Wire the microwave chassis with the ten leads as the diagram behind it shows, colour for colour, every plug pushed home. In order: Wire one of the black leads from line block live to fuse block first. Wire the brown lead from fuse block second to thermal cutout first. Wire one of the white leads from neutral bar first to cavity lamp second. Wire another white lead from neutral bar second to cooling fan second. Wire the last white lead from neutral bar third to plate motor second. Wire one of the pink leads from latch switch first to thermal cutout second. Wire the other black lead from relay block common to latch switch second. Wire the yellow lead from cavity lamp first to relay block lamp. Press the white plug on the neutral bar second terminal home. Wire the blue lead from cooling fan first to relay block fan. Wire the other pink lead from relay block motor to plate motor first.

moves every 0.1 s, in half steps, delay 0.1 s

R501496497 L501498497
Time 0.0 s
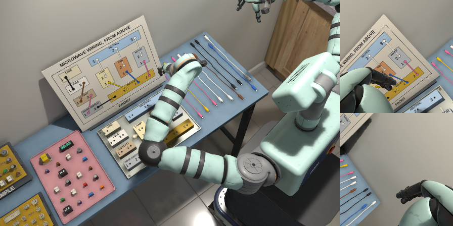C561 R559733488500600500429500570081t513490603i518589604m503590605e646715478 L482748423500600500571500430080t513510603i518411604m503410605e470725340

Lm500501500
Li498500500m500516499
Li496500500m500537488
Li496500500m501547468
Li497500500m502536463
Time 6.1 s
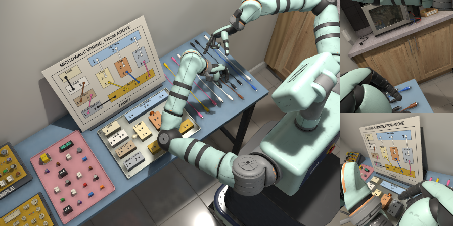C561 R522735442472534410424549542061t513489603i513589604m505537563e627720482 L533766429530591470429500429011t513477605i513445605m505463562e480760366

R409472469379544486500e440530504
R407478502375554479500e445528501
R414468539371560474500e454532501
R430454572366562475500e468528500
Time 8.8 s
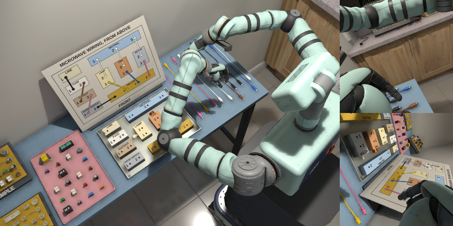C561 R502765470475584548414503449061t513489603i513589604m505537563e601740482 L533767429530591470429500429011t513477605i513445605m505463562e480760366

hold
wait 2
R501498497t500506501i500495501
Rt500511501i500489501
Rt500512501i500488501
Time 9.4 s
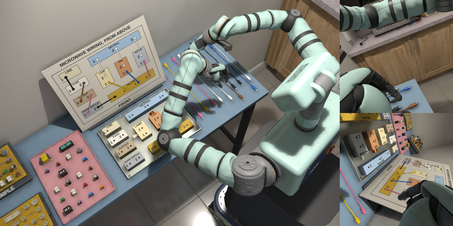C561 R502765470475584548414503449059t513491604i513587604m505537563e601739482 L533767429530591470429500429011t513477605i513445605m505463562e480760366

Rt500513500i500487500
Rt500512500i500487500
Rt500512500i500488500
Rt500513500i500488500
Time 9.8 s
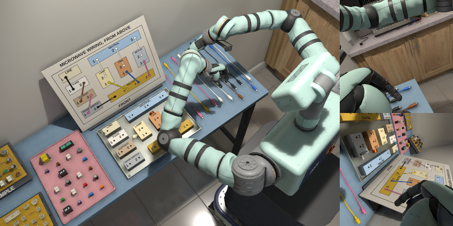C561 R502765470475584548414503449035t513506605i513571605m505537563e601739482 L533767429530591470429500429011t513477605i513445605m505463562e480760366

Rt500511500i500489500
Rt500508500i500495500
Rt500502500i500496500
Rt500503500
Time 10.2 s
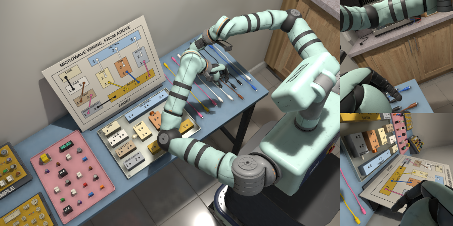C561 R502765470475584548414503449016t513519605i513558605m505537563e601739482 L533767429530591470429500429011t513477605i513445605m505463562e480760366

Rt500506498i500492498m500500499
Rt500502500i500499500m500500499 B500499497
Rt501509498i501491498 B500493486
Rt500498501i500503501 B501485469
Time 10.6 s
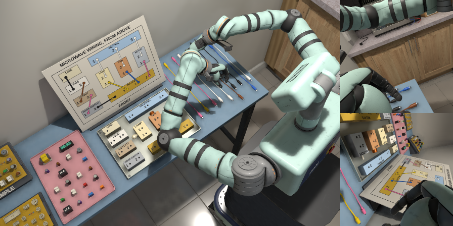C561 R503765470475584548414503449009t513524604i513553604m505537562e602739482 L533767430530591470429501430011t513477605i513445605m505463562e480760367

R509498504500500500500t499498501m500500501 B501479456
Rt499496501i499505501 B500478452
B500481459
B501489476
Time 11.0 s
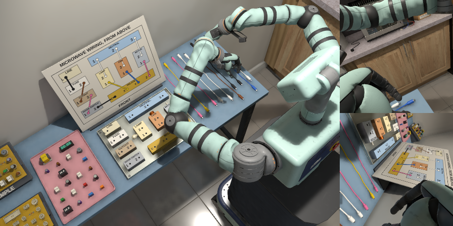C561 R523765487481584551408504460010t513523605i513555605m505537562e623739486 L548767443526591467421500439011t513477605i513445605m505463562e488760386

hold
hold
hold
hold
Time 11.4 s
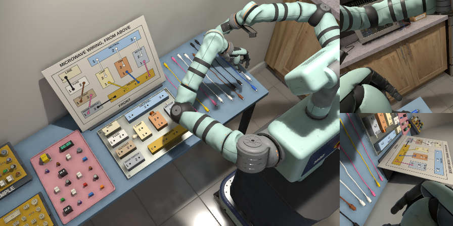C561 R530765491483584552407504464011t513523605i513556605m505537563e629739487 L553766446525591466419501442011t513477605i513444605m505463562e491760392

hold
hold
hold
hold
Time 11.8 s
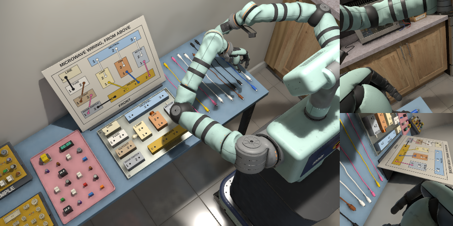C561 R531765492483584552407504464011t513523605i513556605m505537563e630739487 L554767447525591466419500442011t513477605i513444605m505463562e491760393

hold
hold
R485532518505494504500 L496532514t500496500i500504500
R469568538511488507500 L491566528
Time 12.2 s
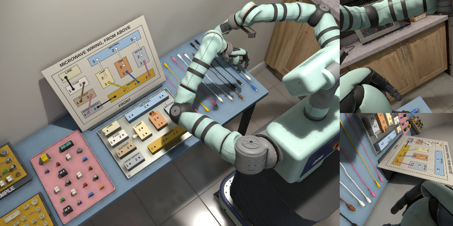C561 R530765491483584552407504464011t513523605i513556605m505537563e630739487 L553767446525591466419501442011t513477605i513444605m505463562e491760393

R462582547512488509500 L488578532t500496499i500502499
R461582545513488511500 L486578533t501485495i502513495m500500498
R462580542515486510500 L487576530t500496499i500503499m500500499
R462580542515486510500 L488574527t501487496i502512497m500500498
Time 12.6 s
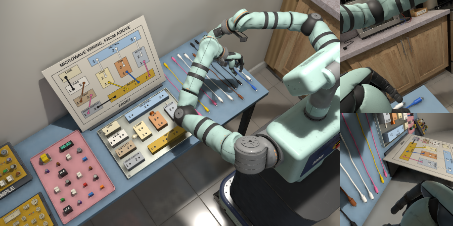C561 R522782501473578556410501456011t513522605i513556605m505537563e626753486 L551783454525590465419500442001t513471603i513450604m505463562e495769393

R464578541513488511500 L490574526t503481490i504518491m500500497
R466576542513488511500 L491572528t503477488i504522488e536532512
R469570538512488509500 L490566526t500509503i499492503m500500502e535528513
R473564534511492507500 L491558521t500511503i499491503m500500502
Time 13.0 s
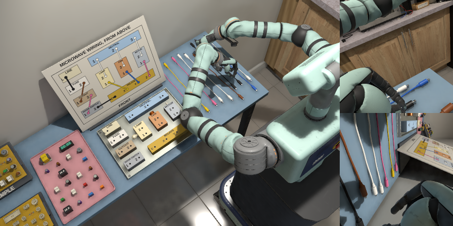C561 R513799511462570560415500447011t513522605i513556605m505537563e619764481 L548800460525590465418500442000t513463601i514457602m505463559e502777395

R475556528510494506500 L494550515
R479546523507494505500 L495542512i499495501m500500502
R487538517 L498532505
R493528508 L500522500
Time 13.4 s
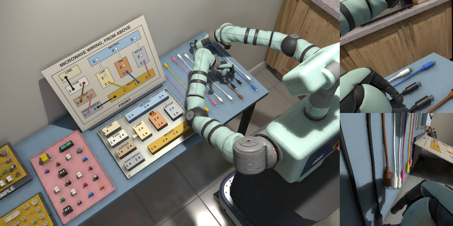C561 R507812519456565562419500442011t513522605i513556605m505537563e609771475 L546813465525590465419500442004t513473604i513448605m505463561e507780396

R498512501
R501500497 L501500497
Rt501500500 Lt500496499i500504499m500500499
R502500499 Lt501490497i502511496m500500497
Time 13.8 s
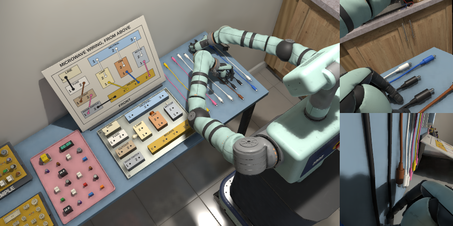C561 R506816520455564562419500442011t512522605i513555605m505537563e605772471 L546816465525591466419501442005t513473604i513448605m505463563e508782396

Ri500501500 Lt501482494i503518493
Lt501484494i503515493m500500497
Rt502500500 Lt500490496i501509496m500500497
Ri500502501 Lt500495499i500505499
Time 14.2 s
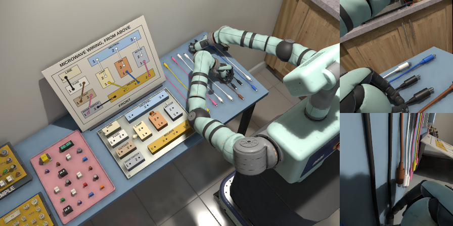C561 R505816520455564562419500442011t512522604i512555605m505537563e604772471 L546816465525591466419500442000t514467602i515455603m505463560e508782396

L500494500t499500500i499500500m500500497
L499494498t500501501i500500501
Rt503500500 Li500499501
Ri501502500
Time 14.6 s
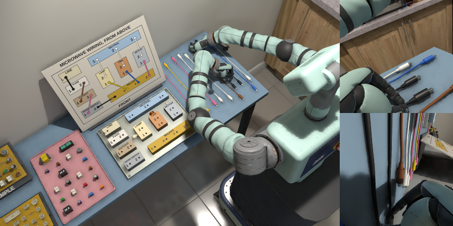C561 R505816521455564562419500442011t512523604i512556605m505537563e604772471 L546816465525591466419500442000t514468603i514454604m505463556e508781396

L502496499i500501500
Lm500500501
hold
L499498494t500502500i500498500m500500502
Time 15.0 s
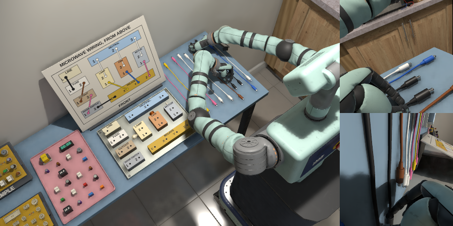C561 R505816521455564562419500442011t512523604i513556605m505537563e604772471 L546816465525591466419500442000t513468604i514454604m505463556e508781396

L498498492t499506501i499493501m500501503
L499496489t499509501i499490501m500502504
Rt503499501 L502496487m500501503
Ri500501501 L505498488m500500502
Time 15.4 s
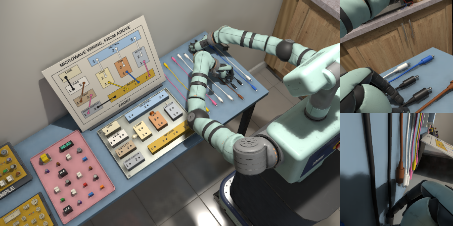C561 R505816521455564562419500442011t512523604i513556605m505537563e604772471 L546815464525591466419500442004t513473604i513449605m505464559e507782395

L507498487
L508498486m500499501
L508498486m500499501
L510498485
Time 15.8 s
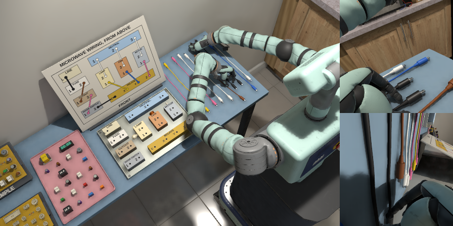C561 R505816521455564562419500442011t512523605i513556606m505537563e604772471 L547815461525591466419500442010t512477604i513444605m505464561e506784393

L512498484
L509498488
hold
Rt504499500i500502500
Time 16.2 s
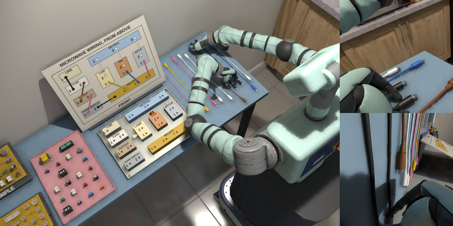C561 R505816521455564562419500442011t512523605i513556606m505537563e604772471 L550815458525591466419500442011t512477604i513444605m505464562e505785391

hold
hold
R505502497t504499500
R509502500t502502500i500498500
R509500500t501505500i500495500 Lt501501500
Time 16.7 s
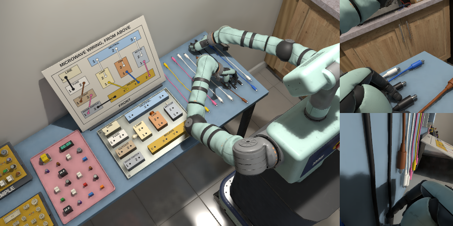C561 R506816521455564562419500442011t512523604i512557606m505537563e605772471 L550815458525591466419500442011t513477604i513444605m505464562e505785391

Ri501493500
Rt501505500i501492499
Rt500505500i501491499
Rt500505500i501491499 Lt499500500
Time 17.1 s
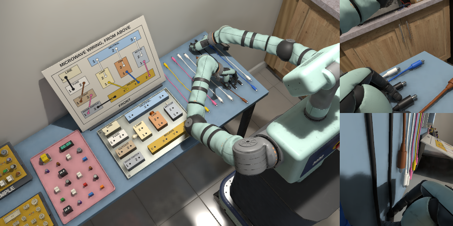C561 R506816521455564562419500442005t512528605i513553606m505537563e605773472 L550816458525591466419500442011t513478604i513444605m505464562e505785391

Rt500505500
Rt501503499i501494498
Rt502508497i502489496m500500498
Rt502514494i503483493m500500497
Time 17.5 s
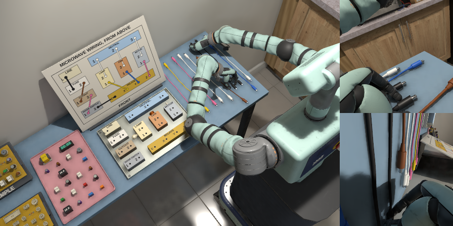C561 R506816521455564562419499442001t512530605i513551606m505537563e605773472 L550815458525591466419500442011t513478604i513444605m505464562e505785391

Rt502515494i503482493
Ri503482493m500500497 Lt500499500
hold
Rm500500497
hold
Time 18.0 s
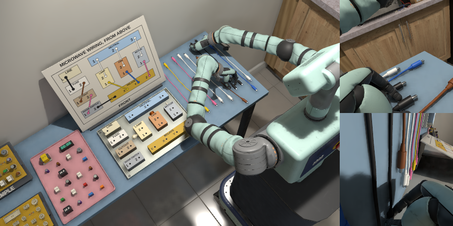C561 R506816521455564562419499442000t512531604i513550606m505537559e605773472 L550815458525591466419500442011t513477604i513444605m505464562e505785391

R505498497
R507480496m500500497 L502496499
R508454493 L502494499
R508428486t501511497i502488496 L503492498
